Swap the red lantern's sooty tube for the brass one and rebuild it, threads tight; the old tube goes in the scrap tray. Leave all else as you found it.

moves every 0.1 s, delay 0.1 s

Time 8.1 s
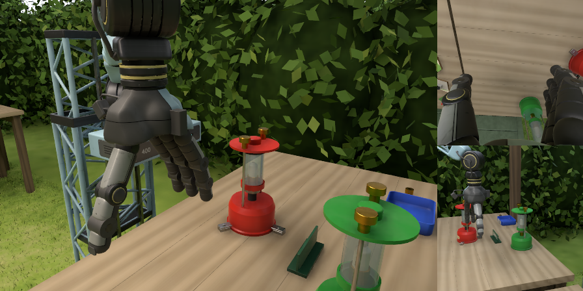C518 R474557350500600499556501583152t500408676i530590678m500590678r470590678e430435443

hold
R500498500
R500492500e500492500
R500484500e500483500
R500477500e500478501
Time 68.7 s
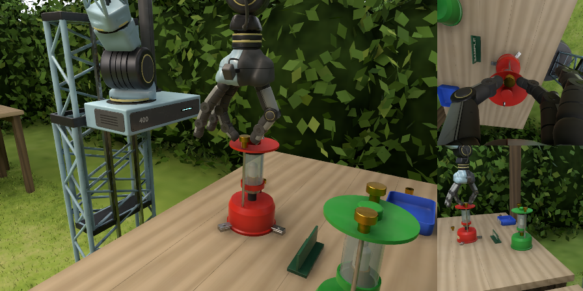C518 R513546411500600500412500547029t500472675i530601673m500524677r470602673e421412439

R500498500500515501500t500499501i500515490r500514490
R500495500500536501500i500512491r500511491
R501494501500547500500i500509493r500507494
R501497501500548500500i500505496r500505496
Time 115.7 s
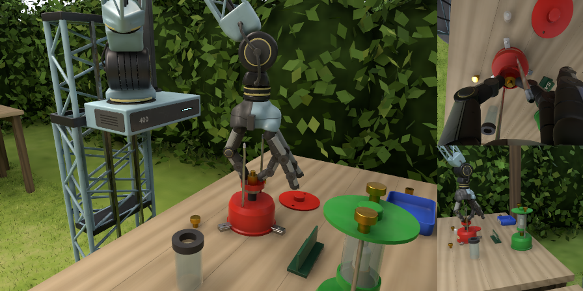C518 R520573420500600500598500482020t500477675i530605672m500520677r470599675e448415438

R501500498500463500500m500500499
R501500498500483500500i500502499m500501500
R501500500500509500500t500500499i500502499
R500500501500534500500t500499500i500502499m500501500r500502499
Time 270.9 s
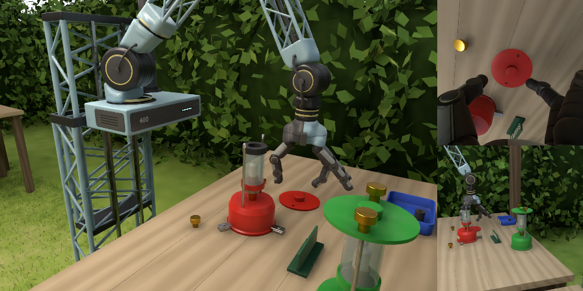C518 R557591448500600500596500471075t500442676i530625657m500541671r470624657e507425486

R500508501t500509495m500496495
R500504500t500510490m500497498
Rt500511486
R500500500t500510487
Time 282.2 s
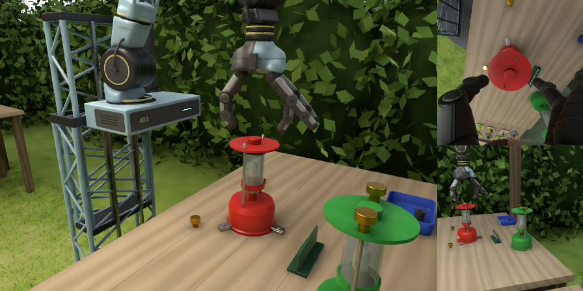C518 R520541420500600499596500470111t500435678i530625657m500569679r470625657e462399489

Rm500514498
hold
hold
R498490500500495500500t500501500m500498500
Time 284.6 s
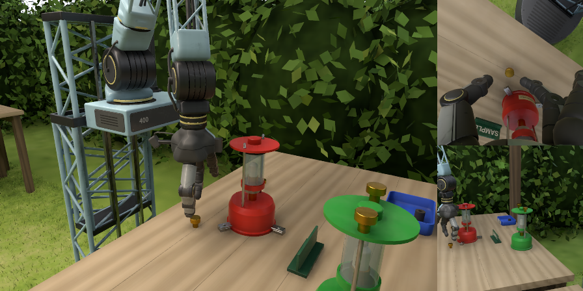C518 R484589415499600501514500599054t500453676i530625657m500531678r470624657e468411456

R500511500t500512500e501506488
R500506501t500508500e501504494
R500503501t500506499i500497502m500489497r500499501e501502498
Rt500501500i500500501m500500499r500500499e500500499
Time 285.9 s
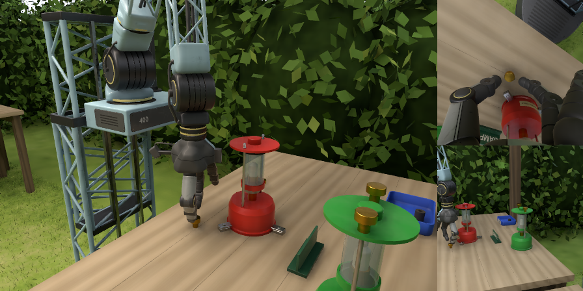C518 R484593415499600500514500599035t500469676i530625657m500528678r470624657e469415449

R500511499
R501510499t500502500m500498500
R500508501t500505500m500495500
R499505500m500495500
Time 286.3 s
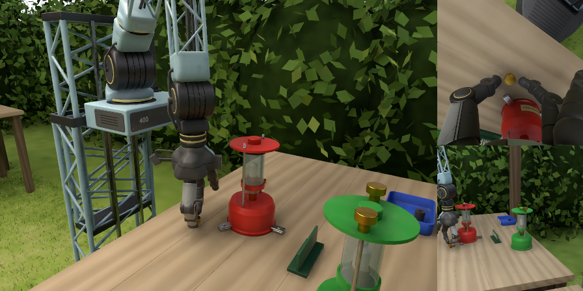C518 R484597414500600500514500599035t500470676i530625657m500528678r470624657e470418445

R500502500t500505500m500495500
R500501500t500505500m500495500
Rt500505500m500495500
Rt500501500m500499500
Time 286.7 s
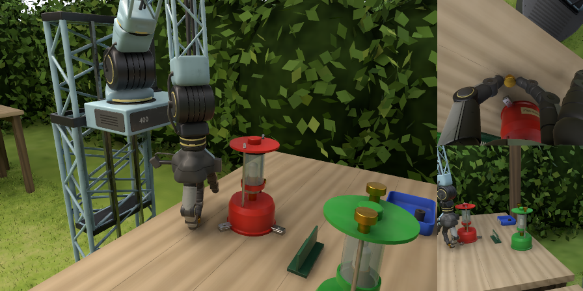C518 R484599415500600500514500599023t500475676i530625657m500522678r470624657e470419443

Rt500504498i500498501m500492497r500498502
Rt500508497i500495505m500486494r500493506
R500500500t500511496i500493506m500482493
Ri500492506r500492506
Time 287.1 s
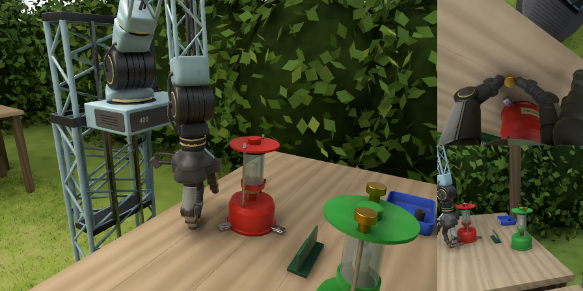C518 R484599415500600500514500599021t500476676i530623658m500521678r470624658e470419443

R500494500t500511496i500492506r500492506
R500483500i500492506r500492506
R500469500i500492505r500492505
R500457501i500492505r500492505
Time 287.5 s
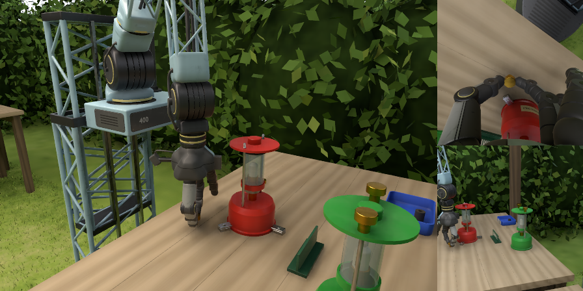C518 R484596414500600500514500599020t500477675i530613666m500520678r470612667e469417446

R500450500i500492505r500493504
R500446500i500492505r500492504
R500445500500502500500
R501444500500505500500r500494503
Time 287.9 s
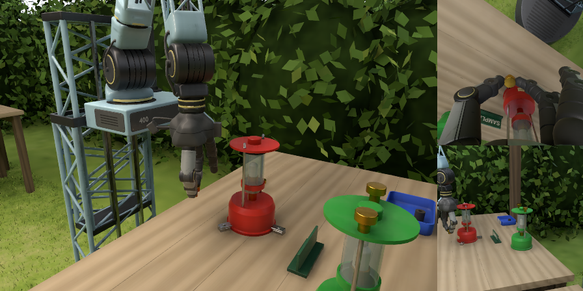C518 R484578415501600500514500599020t500477675i530604672m500520678r470604672e459405464

R506446498500511501500r500494502
R514448497500520501500
R522453496500527501500
R528458496501531501500
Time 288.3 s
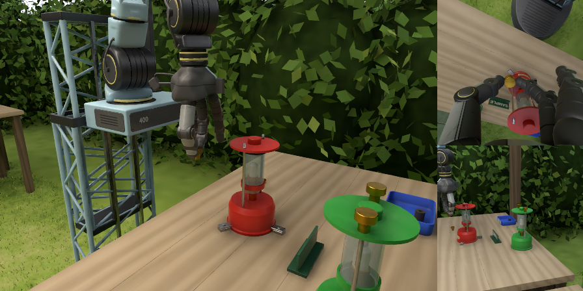C518 R487551414501600499531500595020t500477675i530599675m500520678r470595676e447397482

R532464495501534501500
R534471494500535500500
R534477495500535500500
R532484495500535500500
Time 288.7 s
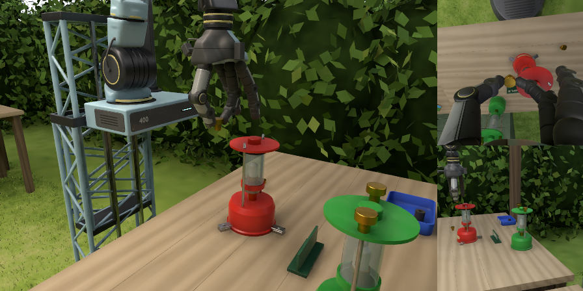C518 R500535412500600499573500568020t500477675i530599675m500520678r470594676e446396487

R530492495500535500500
R521503497500528500500
R510512499500518500500
R503515499500509500500
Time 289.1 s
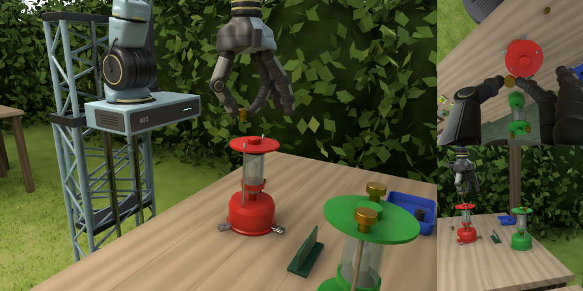C518 R512531411500600499596500529020t500477675i530599675m500520678r470594676e452397485

R500513500
R500508500500500499500
R500504500
hold
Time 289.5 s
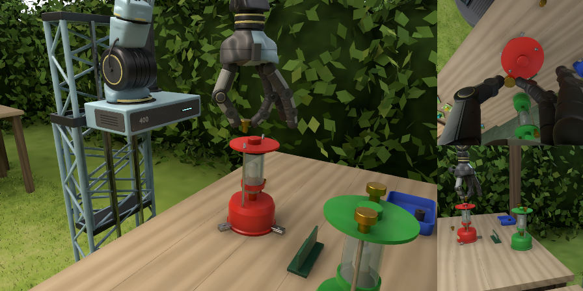C518 R513537410500600500599500517020t500477675i530599675m500520678r470594676e456399483

R500501500
hold
hold
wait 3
R500503501
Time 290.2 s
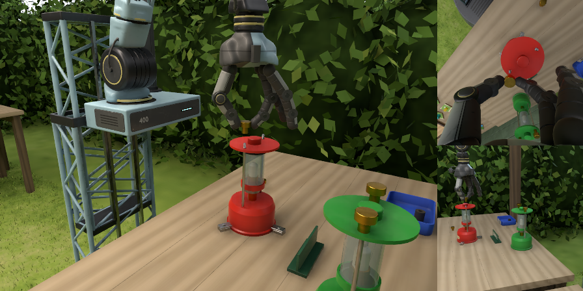C518 R513538410500600500599500517020t500477675i530599675m500520678r470594676e456399482

R500508502
R500512501
R500513500
R500511500
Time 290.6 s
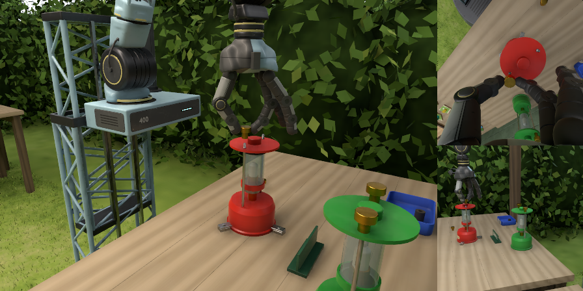C518 R513541411500600500599500517020t500477675i530599675m500520678r470594676e457399481

R500508500
R499506500
R500506500
hold
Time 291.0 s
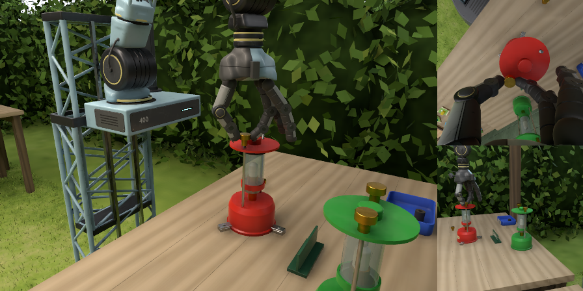C518 R513545411500600500599500517020t500477675i530599675m500520678r470594676e459400480

hold
hold
R500500500500518500500t500514495i500500499m500479492r500502500
R500500500500537500500t500523490i500501499m500467484r500504499
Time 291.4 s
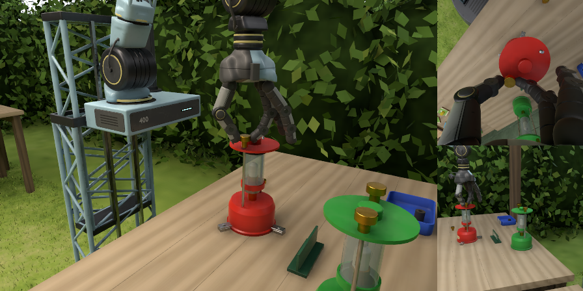C518 R513546411500600500599500514020t500477675i530599675m500520678r470594676e460400479

R500500500500543501500t500528487i500499500m500460478r500502500
R500500500500543501500t500528487i500497501m500460478r500499500e510502507
R500500500500543501500i500496502m500459478r500498501
R500500500500543501500r500498501
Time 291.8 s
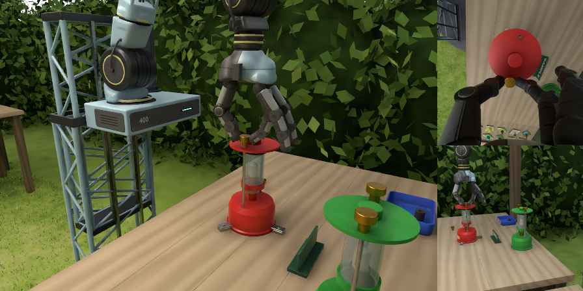C518 R513546411500600500587500451018t500478675i530597675m500519677r470596676e463401482

R500500499500544500500i500498501
R500500500499543500500
R500500500500543501500
R499500500500543501500
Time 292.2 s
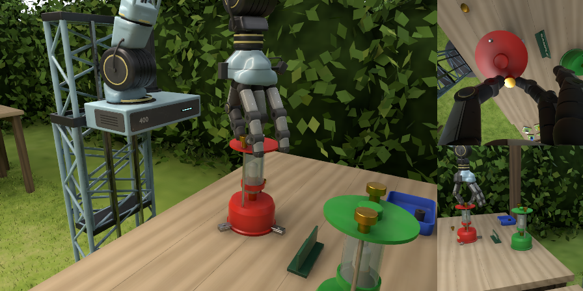C518 R513546411500600500538500408018t500478675i530595676m500519677r470595676e466401484

R499500500500544501500
R499500500500545500500
R499500500500545500500e512503509
R499500500500545500500
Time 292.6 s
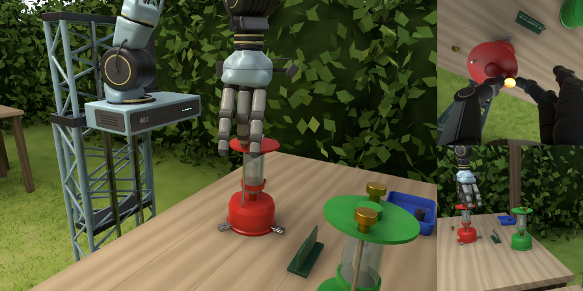C518 R513546410500600500472500404018t500478675i530595676m500519677r470595676e469402487

R499500500500545501500
R499500500500545501500
R499500500500546500500
R499500501500547500500
